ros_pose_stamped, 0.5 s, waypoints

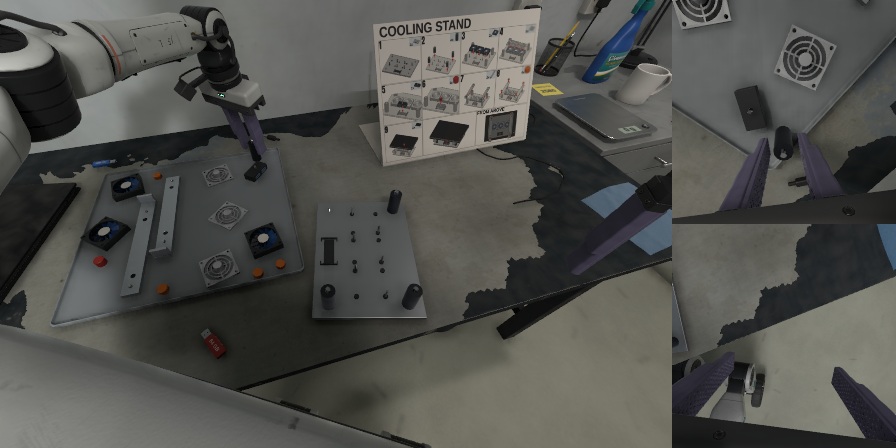R 392 -295 168, 0 0 -100, 0 -100 0, 128. L 657 363 44, 13 -4 -99, 24 97 -1, 38. Base. Head 15 52. Camera 143 19 469, 60 16 -78, 25 -97 0
right_pose: {position: {x: 0.3920, y: -0.2949, z: 0.1676}, orientation: {x: -1.000, y: 0.000, z: 0.000, w: 0.000}}
right_gripper: {position: 0.1280}
left_pose: {position: {x: 0.6571, y: 0.3630, z: 0.0444}, orientation: {x: 0.121, y: 0.990, z: -0.011, w: 0.067}}
left_gripper: {position: 0.0375}
base: {forward: 0.0000, left: 0.0000, turn_left: 0.000}
head: {pan: 0.253, tilt: 0.901}

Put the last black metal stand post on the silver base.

left_pose: {position: {x: 0.6571, y: 0.3630, z: 0.0444}, orientation: {x: 0.117, y: 0.991, z: -0.011, w: 0.067}}
left_gripper: {position: 0.0000}
base: {forward: -0.0002, left: 0.0000, turn_left: 0.000}
head: {pan: 0.252, tilt: 0.900}
